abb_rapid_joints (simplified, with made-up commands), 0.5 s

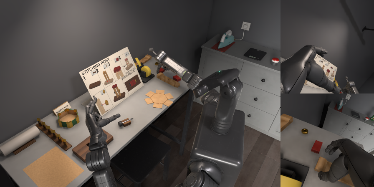R joints 46 62 -17 57 18 -88 93, 435 -764 68, 28 -12 -95, -39 -92 0, 60, tips 15 9 124, 24 84 125, 6 84 125, -10 40 66, -21 39 59. L joints 40 26 -14 117 83 -44 58, 446 43 353, -12 -99 3, -94 11 -31, 96, tips 15 12 123, 23 -106 124, 6 -106 125, -10 -40 66, -21 -39 60. Torso joints 359. Base. Camera 56 673 1000, 28 -74 -61, -93 -36 0
T_ROB_R: MoveAbsJ [46.1,62.2,-17.2,57.2,18.3,-87.6,93.3], v10, fine, tool0;
T_ROB_R: g_MoveTo 60.1;
T_ROB_R: Set_thumb [15.1,9.2,124.2];
T_ROB_R: Set_index [23.6,84.2,125.3];
T_ROB_R: Set_middle [6.0,84.4,125.1];
T_ROB_R: Set_ring [-9.7,40.1,66.4];
T_ROB_R: Set_little [-21.2,39.2,59.4];
T_ROB_L: MoveAbsJ [40.0,25.6,-13.8,116.9,82.8,-44.0,57.7], v10, fine, tool0;
T_ROB_L: g_MoveTo 96.0;
T_ROB_L: Set_thumb [15.1,12.3,123.0];
T_ROB_L: Set_index [23.3,-105.5,124.3];
T_ROB_L: Set_middle [5.9,-106.1,125.3];
T_ROB_L: Set_ring [-10.0,-40.1,66.4];
T_ROB_L: Set_little [-21.1,-39.3,59.5];
Set_torso [358.6];
Set_base [0.0,0.0,0.0];

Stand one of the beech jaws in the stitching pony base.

T_ROB_R: MoveAbsJ [43.8,60.7,-17.1,55.1,17.8,-84.3,95.0], v60, fine, tool0;
T_ROB_R: g_MoveTo 58.4;
T_ROB_R: Set_thumb [15.1,11.1,124.2];
T_ROB_R: Set_index [23.6,82.7,125.3];
T_ROB_R: Set_middle [6.0,82.9,125.1];
T_ROB_R: Set_ring [-9.8,40.5,66.3];
T_ROB_R: Set_little [-20.7,39.2,59.4];
T_ROB_L: Set_thumb [15.0,11.9,123.1];
T_ROB_L: Set_index [23.1,-105.6,124.3];
T_ROB_L: Set_ring [-10.1,-40.3,66.4];
T_ROB_L: Set_little [-21.6,-39.2,59.4];
Set_base [-0.1,0.2,0.0];
